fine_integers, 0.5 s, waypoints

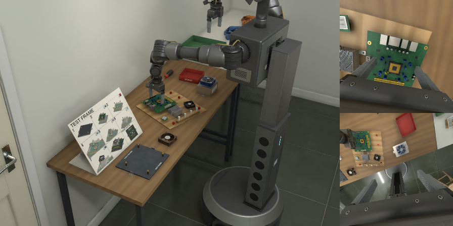R 376 -90 489, 0 0 -100, 0 -100 0, 110. L 585 213 62, 0 0 -100, 98 -21 0, 103. Base. Camera -740 1876 1400, 49 -67 -56, -80 -59 1
37603,-9027,48946,31410,-9,-10,11000,58473,21271,6215,-24403,-19742,-57,10300,0,0,0

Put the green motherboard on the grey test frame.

37629,-9015,48938,31409,-10,-13,11000,58417,21371,3981,-24443,-19805,-24,10300,-4,0,3
